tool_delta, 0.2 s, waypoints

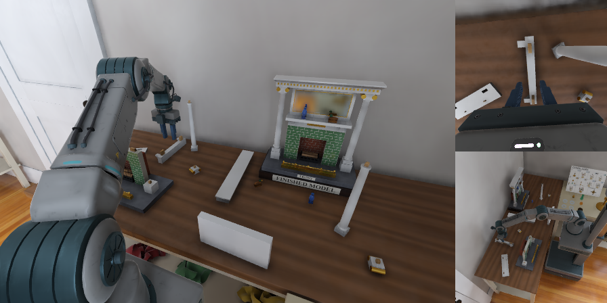R -263 439 855, 1 100 0, 93 -1 -37, 36. Base. Camera 525, -1 52 85, 100 2 0

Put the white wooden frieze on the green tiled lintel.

R504501506500500501500 B500500500
